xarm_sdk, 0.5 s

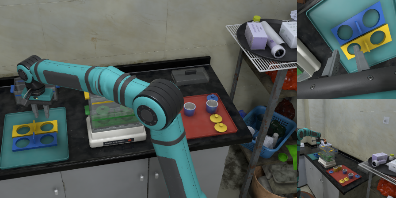R 347 670 879, 0 0 -100, -13 99 0, 32. Base. Camera -653 77 1893, 75 12 -65, 18 -98 2
arm.set_servo_cartesian([346.8, 670.0, 879.1, -179.9, -0.2, -172.6])
arm.set_gripper_position(249)
base.move(0.0, 0.0, 0.0)

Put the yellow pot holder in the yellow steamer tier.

arm.set_servo_cartesian([384.5, 735.0, 816.7, -179.8, -0.2, -157.3])
base.move(-0.1, -0.2, 0.0)
